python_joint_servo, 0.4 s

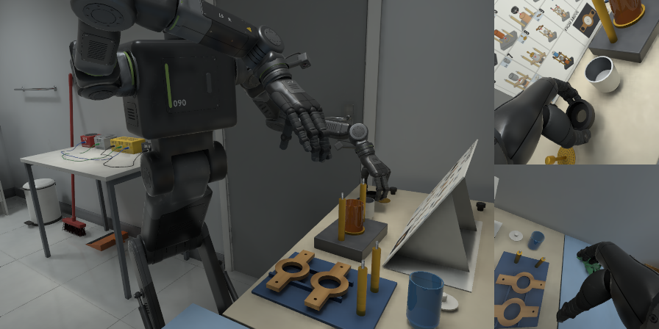R joints 114 8 -108 106 72 -75 102, 433 55 346, 0 0 -100, 100 0 0, 96, tips 15 -12 123, 21 106 124, 4 106 125, -13 107 122, -28 104 102. L joints -39 43 40 87 86 -56 -56, 220 588 58, 0 1 -100, -97 23 0, 52, tips 15 -12 124, 24 -80 125, 6 -80 125, -10 -42 56, -22 -42 52. Torso joints 375. Base. Camera 924 -411 503, -80 54 -27, 57 82 -5
right.servo_j([1.990, 0.143, -1.881, 1.845, 1.251, -1.312, 1.780])
right.gripper.move(0.096)
right.move_thumb(0.015, -0.012, 0.123)
right.move_index(0.021, 0.106, 0.124)
right.move_middle(0.004, 0.106, 0.125)
right.move_ring(-0.013, 0.107, 0.122)
right.move_little(-0.028, 0.104, 0.102)
left.servo_j([-0.684, 0.752, 0.702, 1.517, 1.496, -0.969, -0.981])
left.gripper.move(0.052)
left.move_thumb(0.015, -0.012, 0.124)
left.move_index(0.024, -0.080, 0.125)
left.move_middle(0.006, -0.080, 0.125)
left.move_ring(-0.010, -0.042, 0.056)
left.move_little(-0.022, -0.042, 0.052)
torso.move(0.375)
base.move(0.000, 0.000, 0.000)

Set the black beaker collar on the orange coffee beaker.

left.servo_j([-0.808, 0.817, 0.880, 1.764, 1.493, -1.085, -0.756])
left.gripper.move(0.037)
left.move_thumb(0.016, -0.028, 0.122)
left.move_index(0.023, -0.072, 0.125)
left.move_middle(0.006, -0.072, 0.123)
left.move_ring(-0.011, -0.042, 0.056)
left.move_little(-0.021, -0.042, 0.051)
